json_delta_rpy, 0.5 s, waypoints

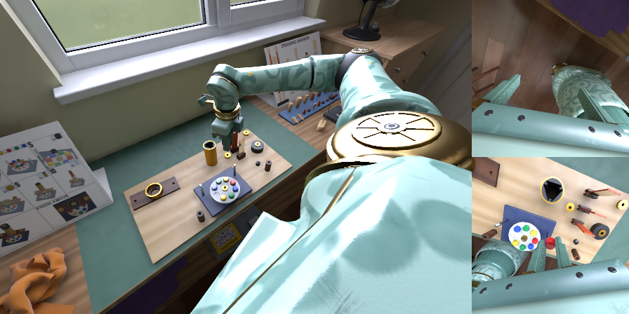R 410 -385 890, 1 0 -100, 29 -96 1, 19. L 243 297 673, 0 0 -100, 0 -100 0, 110. Base. Head -52 49. Camera 130 -62 1326, 40 -52 -76, -79 -61 0

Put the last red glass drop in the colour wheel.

{"right": {"position": {"x": -35.1, "y": 101.7, "z": -78.4}, "rotation": {"roll": 0.5, "pitch": 0.2, "yaw": -26.9}, "grip": 0.11}, "left": {"position": {"x": 0.0, "y": -0.1, "z": 0.0}}, "base": {"forward": 0.1, "left": 0.2, "turn_left": 0.0}}
